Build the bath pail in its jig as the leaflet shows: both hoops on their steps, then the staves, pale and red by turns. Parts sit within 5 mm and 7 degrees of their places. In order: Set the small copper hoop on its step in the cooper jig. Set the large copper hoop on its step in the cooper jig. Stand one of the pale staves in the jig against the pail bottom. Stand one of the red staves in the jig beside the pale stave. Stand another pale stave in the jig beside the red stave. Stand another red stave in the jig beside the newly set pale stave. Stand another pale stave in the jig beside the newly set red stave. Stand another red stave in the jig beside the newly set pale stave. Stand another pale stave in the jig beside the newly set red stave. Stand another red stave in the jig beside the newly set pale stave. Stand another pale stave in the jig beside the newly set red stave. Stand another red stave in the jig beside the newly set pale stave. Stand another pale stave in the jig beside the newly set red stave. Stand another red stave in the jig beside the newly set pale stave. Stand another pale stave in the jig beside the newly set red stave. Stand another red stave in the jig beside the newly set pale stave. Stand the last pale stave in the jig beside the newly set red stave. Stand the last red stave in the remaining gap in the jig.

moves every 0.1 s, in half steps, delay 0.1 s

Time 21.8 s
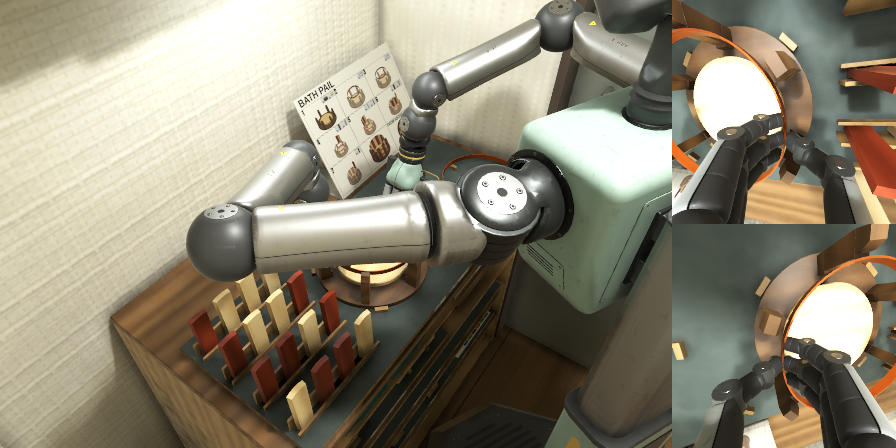C543 R528712477485598483433478430000t500491644i523507646m500504646r477506646e607612502 L491712443518597515426523437000t500509644i523493646m500495646r477493646e460617365

R500540500 L504538500
R501532497 L504532500
R501522497 L504524500
R501518497 L504516500
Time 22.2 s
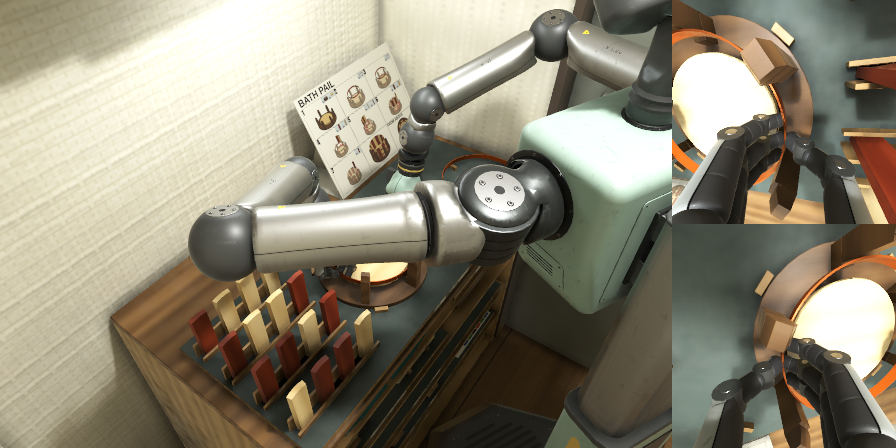C543 R528719477485597483433478430000t500491644i523507646m500504646r477506646e606617501 L491720443518597515426523437000t500509644i523493646m500495646r477493646e460619367

R501514497 L504512500
R501508497t500522488i500485493m500492497r500487494 L504508500t500479488i500514493m500508496r500514493
Rt500508497i500495498m500497499r500495498 Lt500492497i500505498m500503499r500505498
R501500497t500499500i500501500m500501500r500501500 Lt500501500i500499500m500499500r500499500
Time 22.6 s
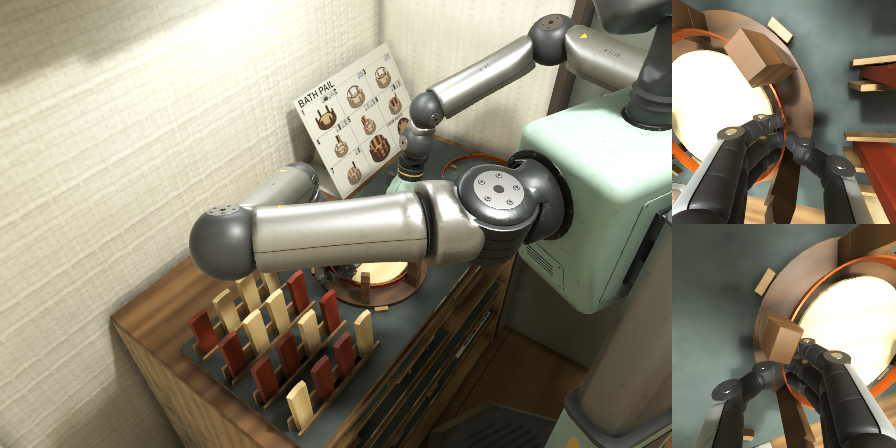C543 R528722477485597483433478430000t500490644i523507647m500504646r477507646e605618501 L491722443518597515426523437000t500510644i523493646m500495646r477493646e460620367

hold
Ri500501500m500501500r500501500 Lt500500499i500499500m500499500r500499500
Rt500501499i500501500m500501500r500501500 Lt500500499i500499500m500499500r500499500
Rt500499499i500503500m500503500r500503500 Lt500501499i500497500m500497500r500497500
Rt500496499i500506500m500508500r500506500 Lt500505500i500494500m500492500r500494500
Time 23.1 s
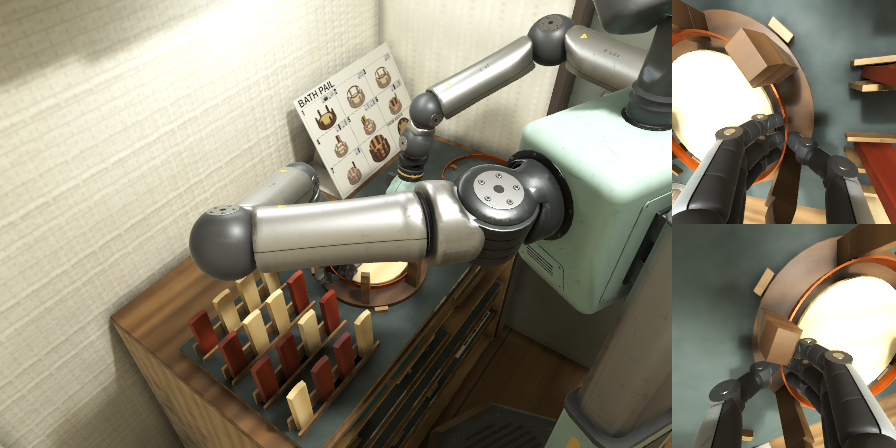C543 R528722476485597483433478430001t500487645i523509647m500506646r477508646e605618501 L491722443518597515426523437001t500512645i523491647m500494646r477491647e460620367

Rt500495499m500508500r500506500 Lt500506500
Rt500495500m500506501 Li500496500
Rt500498501i500503500m500504501 Lt500502500
Rt500500501i500503501r500502501 Lt500499500m500498500
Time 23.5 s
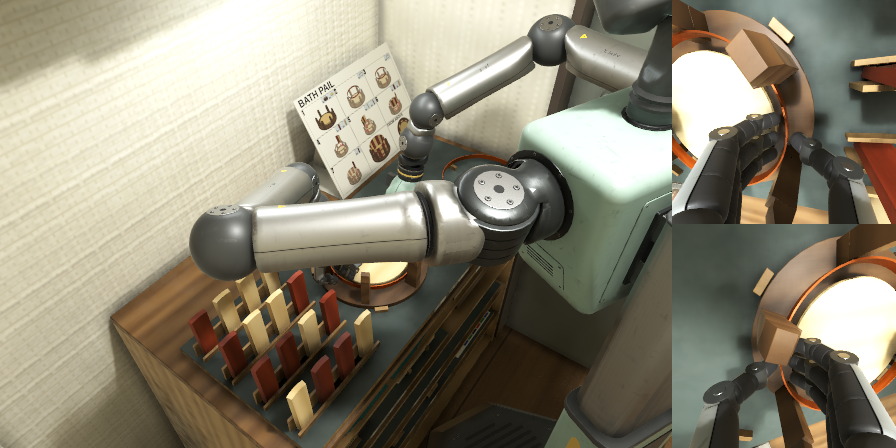C543 R528722476485597483433478430014t500482644i523513646m500513646r477514646e605618501 L491722443518597515426523437014t500518644i523486647m500487646r477486647e460620367

Ri500503500
Rt500502500i500501500r500501500 Lm500499501r500499500
Rt500501500
hold
hold
R503500501 Lm500499500
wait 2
R503496501 L502496499
R503486501e496486497 L504486498e500490504
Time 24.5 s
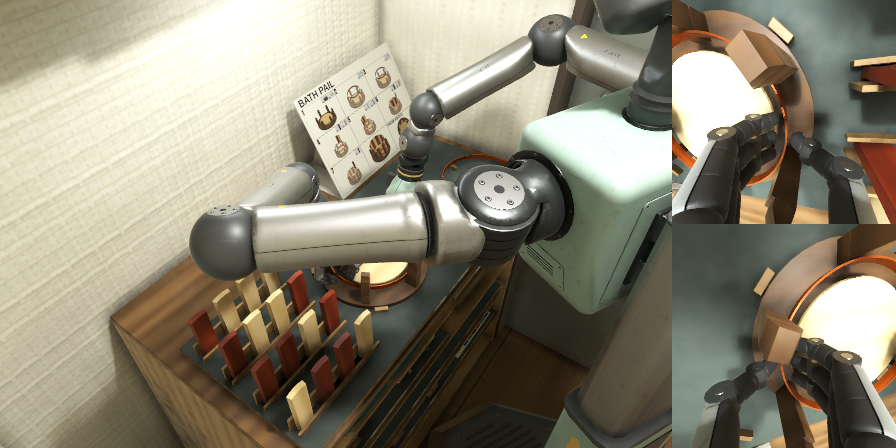C543 R528722477485597483433478430014t500483645i523515646m500515647r477515646e605618501 L491722443518597515426523437014t500516644i523485647m500485647r477485647e460620367

R502472499e496472497 L504472500e498474505
R504458498e497464499 L504458498e499466503
R505448497e499456498 L502448499e500460500
R504452498e497458499 L502452499e499458503
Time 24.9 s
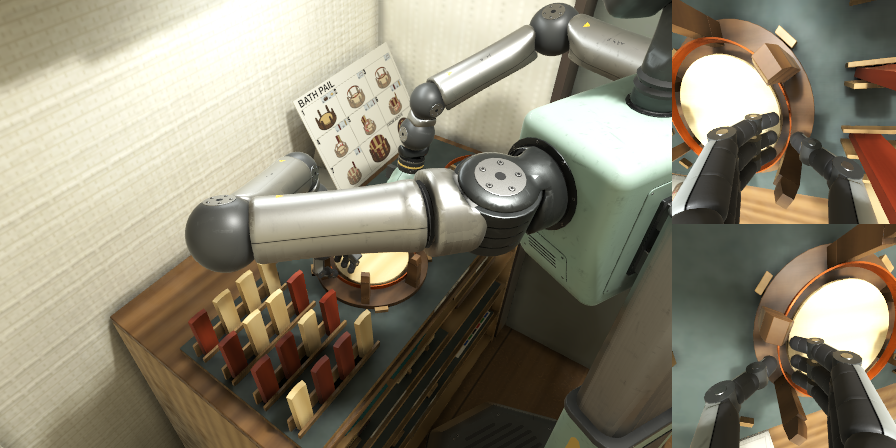C543 R528713477485597483433478430014t500483645i523515646m500515647r477515646e606610501 L491713443518597515426523437014t500516644i523485647m500485647r477485647e460612367

R502458499e496462497 L502456499e500460504
R500464500e496466497 L502464499e499464507
R502468499e496470497 L503466501e499470507
R504466498e497470499 L504466498e500468504
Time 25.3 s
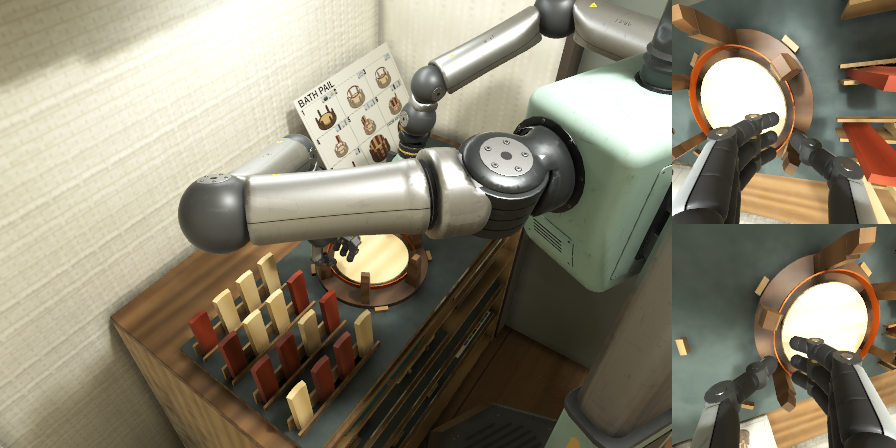C543 R528705477485597483433478430014t500483645i523515646m500515647r477515646e605602501 L491705443518597515426523437014t500516644i523485647m500485647r477485647e460605367

R504460498e497462499 L504460498e500460504
R504456498e497460499 L504456498e500458504
R504456498e497460499 L504456498e500458504
R503458501e496462497 L502458499e500458504
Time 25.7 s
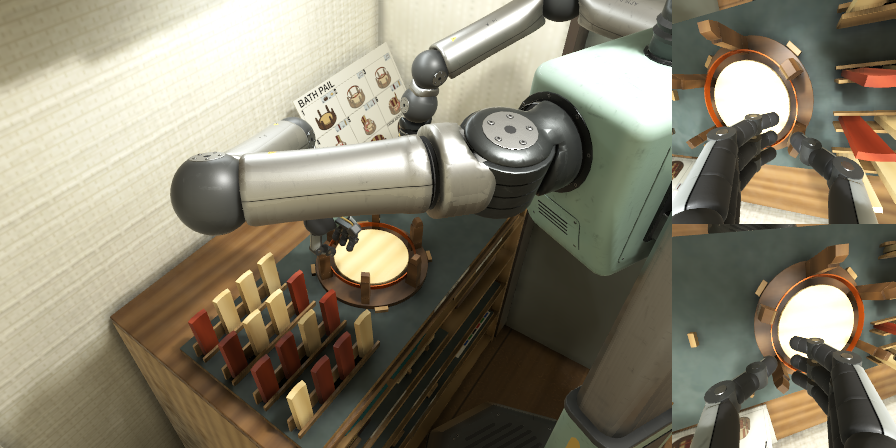C543 R528696477485597483433478430014t500483645i523515646m500515647r477515646e606593501 L491696443518597515426523437014t500516644i523485647m500485647r477485647e460596367

R502464499e495464498 L503462501e499464507
R502470499e495468498 L504470498e499462507
R504482498e496482496 L504484498e498474510
Re497496499 L502492499
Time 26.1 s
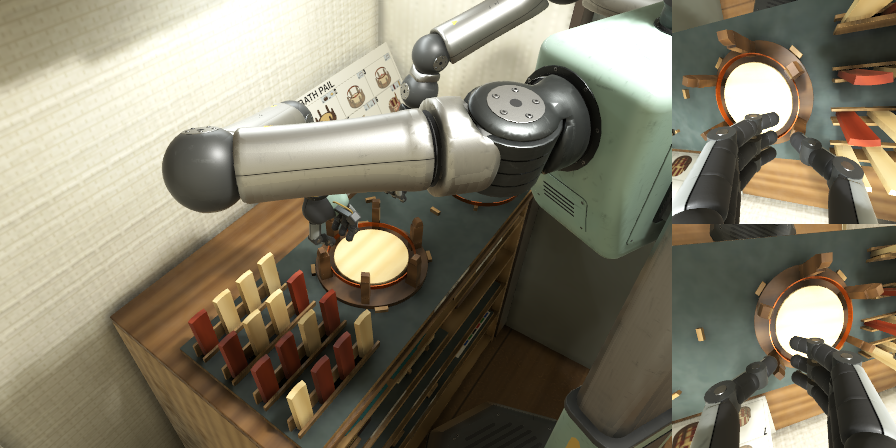C543 R528690477485597483433478430014t500483645i523515646m500515647r477515646e605586501 L491690443518597515426523437014t500516644i523485647m500485647r477485647e460588368

hold
hold
hold
R522500516t500498500i500502500m500502500r500502500 L521500514t500503500i500497500m500498500r500498500
R542502535502500499500t500495500i500505500m500505500r500505500 L543502532t500505500i500495500m500495500r500495500
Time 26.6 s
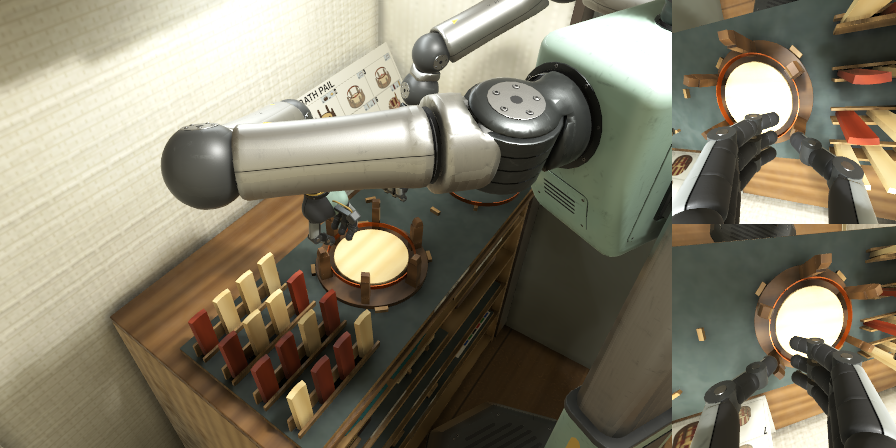C543 R528690477485597483433478430014t500483645i523515646m500515647r477515646e607587502 L491690443518597515426523437014t500516644i523485647m500485647r477485647e460588369

R568504560 L569502557i500495500
R588504577503500496500i500503500e563486531 L586504573501498502500
R597506586504500496500e566478529 L597504581501496502500
R595506582506500495500 L598506578
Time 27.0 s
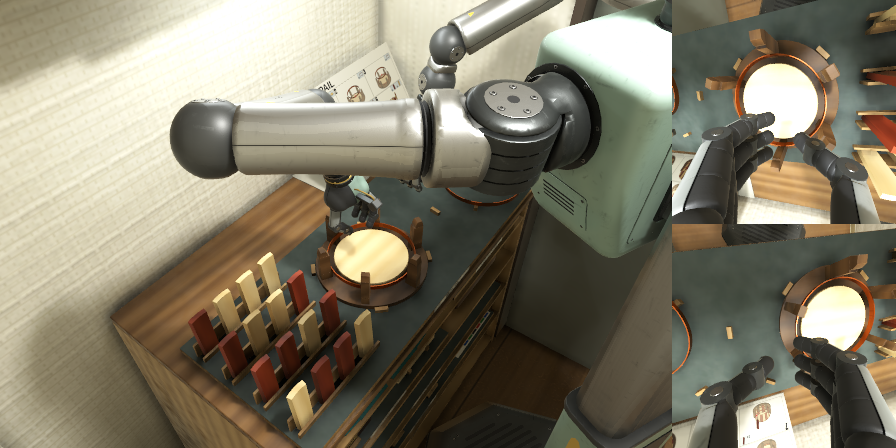C543 R544691491487598485432480429023t500479645i523520647m500520647r477520646e621583509 L507692457517597515427523436023t500521644i523480647m500480647r477480647e461588393

R593506578506500495500 L594506576500498500500
R592504579506500495500 L593506574500496500500e546512622
R593506583506500495500 L596506579502496499500e552508617
R595506582506500495500 L597506581502496499500e563510612
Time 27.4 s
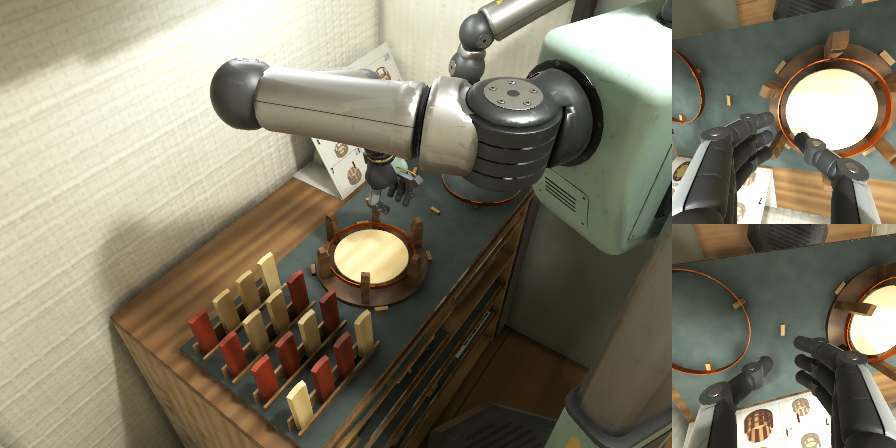C543 R564693510490599490432486428024t500478645i523520647m500520647r477520646e636581513 L528693474516597515428522434024t500521644i523480647m500480647r477480647e471590419

R596506584506500495500 L596506579
R596506584506500495500e555508506 L596504579500498500500
R596508584508500494500e556514505 L596506579501496502500
R592508581508500494500e551518503 L593508578503496501500
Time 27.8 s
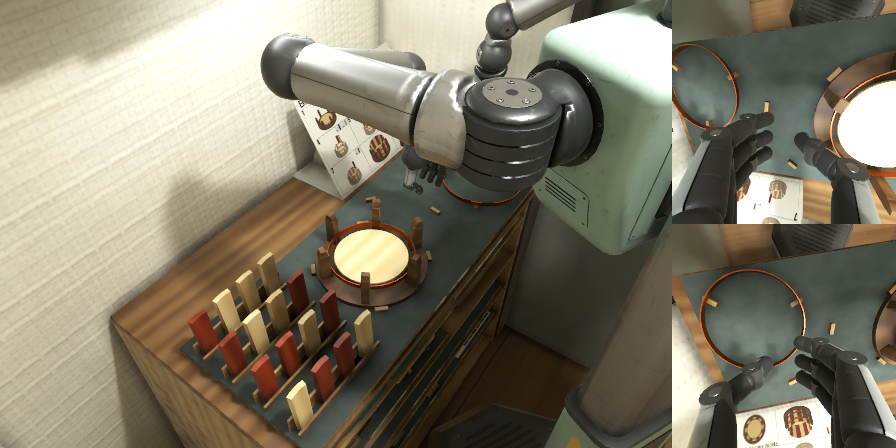C543 R585695528494600494431492428024t500478645i523520647m500520647r477520646e651581515 L549695492516598515430522432024t500521644i523480647m500480647r477480647e488593441

R592514579506500495500e543528501 L590516576
R584528574506500495500e537534502 L584528569502498499500
R566552556504500496500e516550501 L565550554
R542566535504500496500e492552502 L539566534502498499500
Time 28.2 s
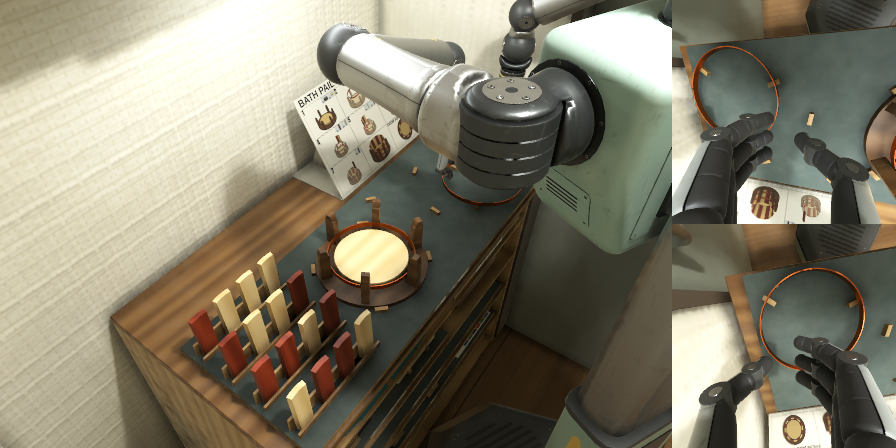C543 R604701546498600498431497428024t500478645i523520647m500520647r477520646e660589515 L569701509516597516431522431024t500521644i523480647m500480647r477480647e508600454

R518558513e484540499 L515560512
R500538500e484530499 L499540498
R496516497 L495518494
hold
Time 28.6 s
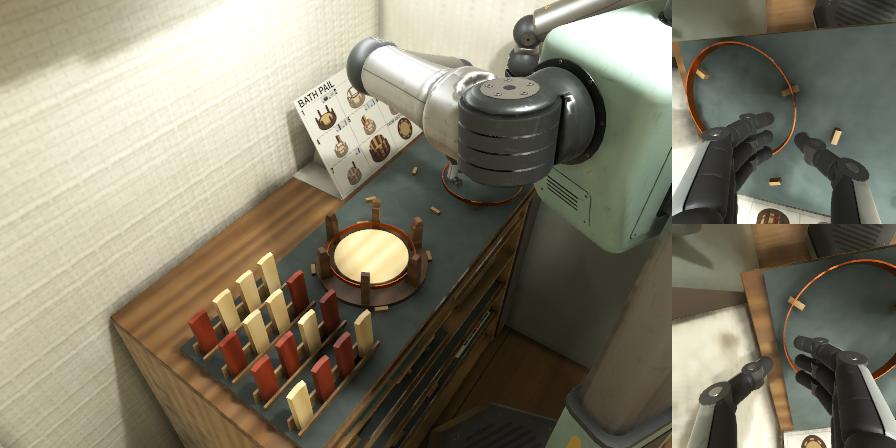C543 R608712549499600499431499428024t500478645i523520647m500520647r477520646e658595515 L572712512516597516432523430024t500521644i523480647m500480647r477480647e512606455

R501498497
hold
hold
hold
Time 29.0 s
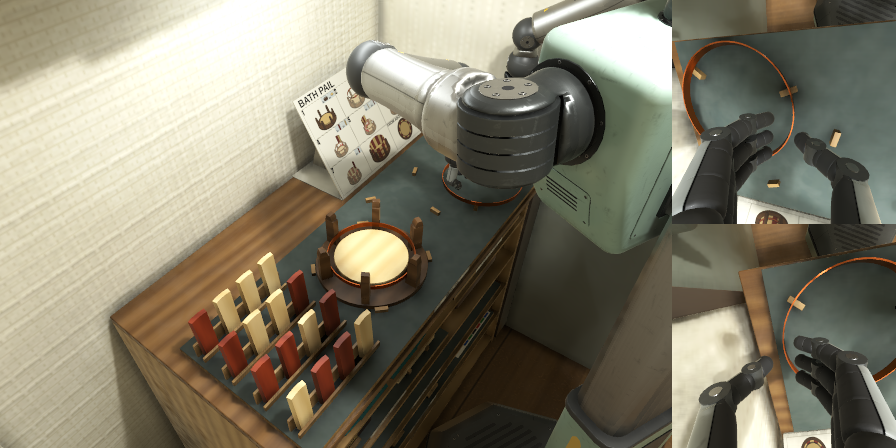C543 R608713549499600499431499428024t500478645i523520647m500520647r477520646e658595515 L573712512516597516432523431024t500521644i523480647m500480647r477480647e513606455

R497496495 L496498497
R495496494 L494498496
hold
hold
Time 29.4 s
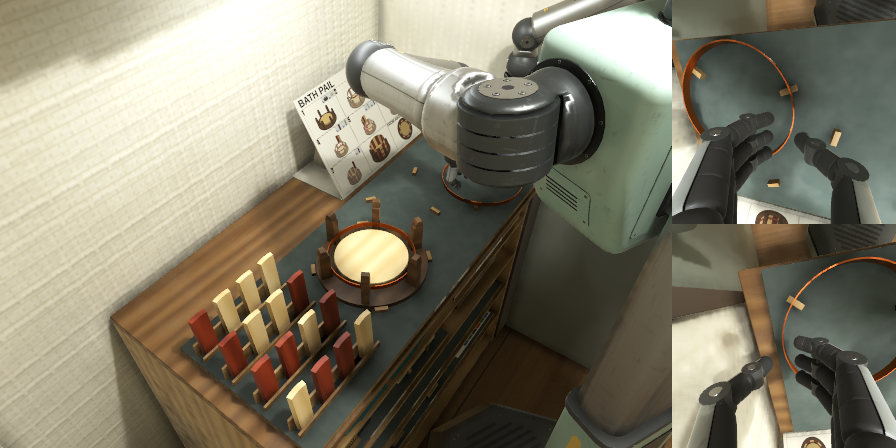C543 R608712549499600499431499428024t500478645i523520647m500520647r477520646e657595515 L572712512516597516432523431024t500521644i523480647m500480647r477480647e512606455

hold
R500510496 L498510496
R500526496t500502500i500498500m500498500r500499500 L498526496t500499500i500502500m500502500r500502500
R500542496t500505500i500495500m500495500r500495500 L498542496498498501500t500496500i500505500m500505500r500505500
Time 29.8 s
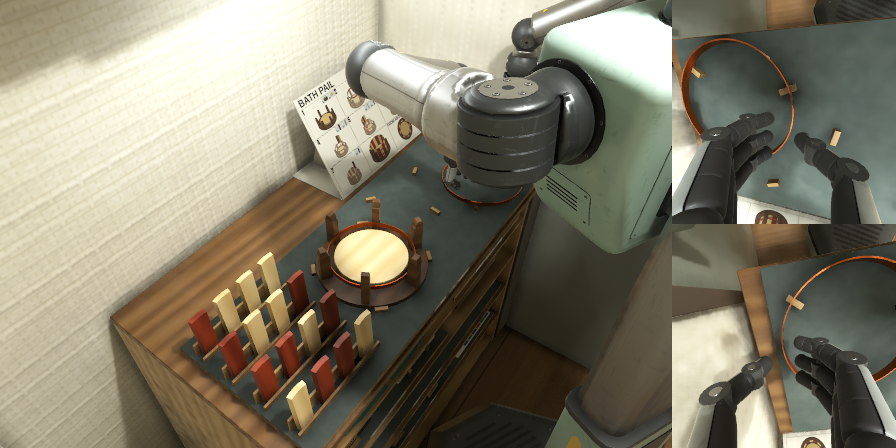C543 R608714549499600499431499428024t500478645i523520647m500520647r477520646e656597515 L572714512516597516432523431024t500521644i523480647m500480647r477480647e513608455

R498550496 L498550496
R498546496t500503499i500498499m500498499r500499499 L501544497t500500501i500501500m500501500r500501500
R500532496t500511496i500494498m500494498r500495498 L498534496t500494498i500503499m500503499r500503499
R498520496t500502500i500499500m500499500r500499500 L500522496t500499500i500501500m500501500r500501500
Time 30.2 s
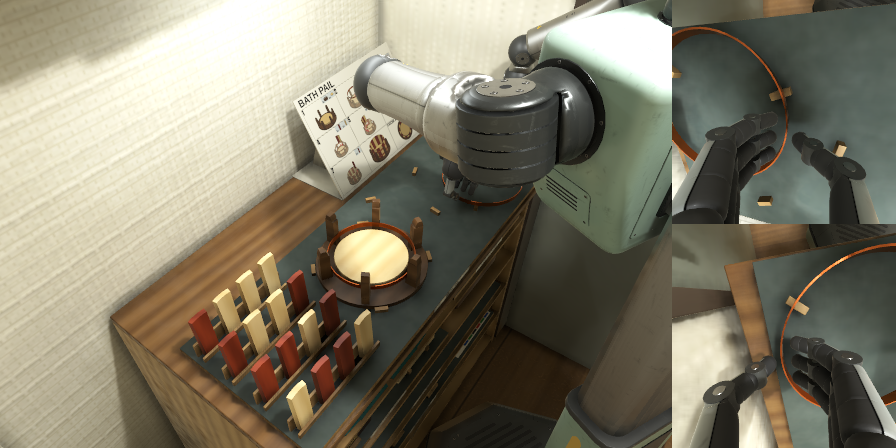C543 R608725549499600499431499428015t500483644i523516646m500516646r477516646e653604514 L572724512516598515432522430017t500519645i523484647m500484647r477484647e516614454

R500514496t500507498i500497500m500496500r500496500 L500514496t500497499i500502499m500502499r500502499
Rt500510496i500495499m500495499r500495499 Lt500493498i500504499m500504499r500504499
Rt500497502i500501501m500501501r500501501 Lt500501501i500500501m500500501r500500501
Rt500493503m500503501 Lt500499500i500501500m500501500r500501500
